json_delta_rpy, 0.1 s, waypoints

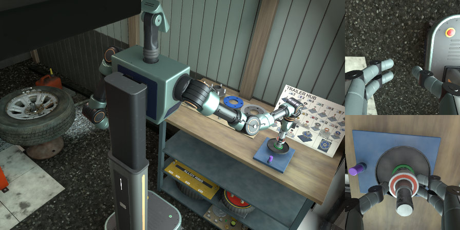R 559 -545 961, 1 0 -100, 99 16 1, 42, tips 0 -29 145, 12 30 147, -12 30 146. L 105 330 594, -2 12 -99, -8 -99 -12, 30, tips 0 24 145, 12 -23 147, -12 -23 147. Base. Camera -793 -730 2028, 64 45 -62, 61 -79 6

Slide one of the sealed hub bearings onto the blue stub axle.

{"right": {"position": {"x": -0.8, "y": 0.4, "z": -29.8}, "rotation": {"roll": 0.1, "pitch": 0.5, "yaw": 0.3}, "grip": 0.22, "thumb": {"thumb_x": 0.0, "thumb_y": 16.5, "thumb_z": -4.8}, "index": {"index_x": 0.0, "index_y": -13.5, "index_z": -3.0}, "middle": {"middle_x": 0.0, "middle_y": -13.7, "middle_z": -3.0}}, "left": {"position": {"x": -0.2, "y": -0.1, "z": 0.1}, "rotation": {"roll": 0.3, "pitch": 0.2, "yaw": -0.3}, "grip": 0.24, "thumb": {"thumb_x": 0.0, "thumb_y": 0.3, "thumb_z": 0.1}, "index": {"index_x": 0.0, "index_y": -0.3, "index_z": 0.1}, "middle": {"middle_x": 0.0, "middle_y": -0.3, "middle_z": 0.1}}, "base": {"forward": 0.0, "left": 0.7, "turn_left": 0.0}}
